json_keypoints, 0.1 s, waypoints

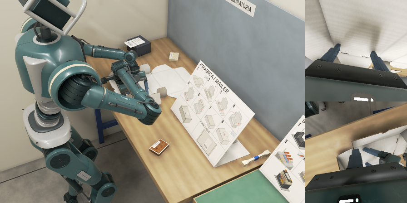R 344 44 85, 14 19 -97, 10 97 20, 0. L 447 84 18, -6 -48 -88, 99 -13 0, 92. Base. Camera -174 -1137 1136, 38 66 -65, 87 -50 1
{"right": {"points": [326.9, 21.7, 201.8, 343.2, 34.6, 83.2, 345.3, 54.1, 87.3]}, "left": {"points": [454.6, 140.9, 123.2, 502.8, 76.3, 18.2, 391.9, 91.0, 17.8]}, "base": [0.0, 0.0, 0.000]}

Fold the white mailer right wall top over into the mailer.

{"right": {"points": [345.3, 17.6, 196.7, 363.1, 29.4, 78.2, 365.1, 48.9, 82.1]}, "left": {"points": [451.7, 140.4, 111.9, 500.8, 77.2, 6.3, 389.4, 91.0, 5.9]}, "base": [0.1, 0.1, 0.000]}
